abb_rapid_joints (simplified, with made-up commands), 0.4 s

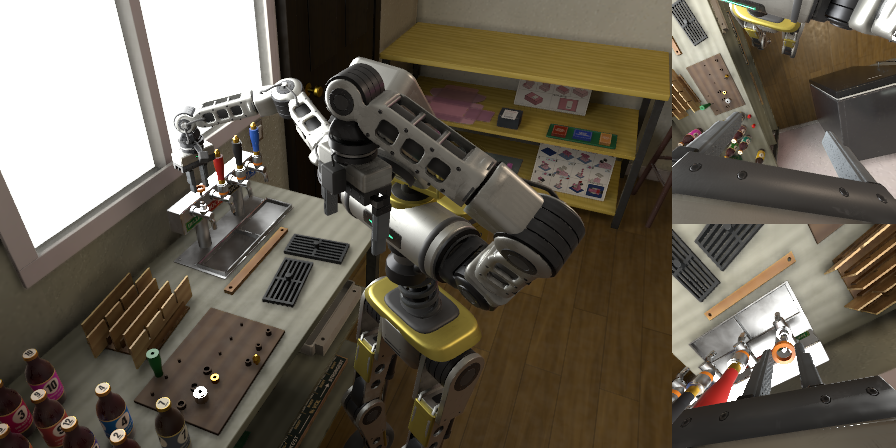R joints 35 108 -56 73 -69 77 -135, 243 -676 283, 0 0 -100, 98 22 0, 30. L joints 154 32 -99 89 -34 115 -114, 280 136 643, 0 0 -100, 0 100 0, 110. Torso joints 487. Base. Camera 665 661 1124, -45 -67 -59, -82 57 -1
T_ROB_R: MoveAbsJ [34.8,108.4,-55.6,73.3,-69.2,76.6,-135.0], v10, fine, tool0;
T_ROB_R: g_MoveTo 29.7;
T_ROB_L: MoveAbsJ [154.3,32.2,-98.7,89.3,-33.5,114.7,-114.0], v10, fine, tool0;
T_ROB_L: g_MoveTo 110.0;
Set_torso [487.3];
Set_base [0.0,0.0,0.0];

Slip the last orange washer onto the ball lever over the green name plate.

T_ROB_R: MoveAbsJ [34.1,106.0,-60.6,73.1,-68.6,70.5,-135.2], v150, fine, tool0;
T_ROB_R: g_MoveTo 0.3;
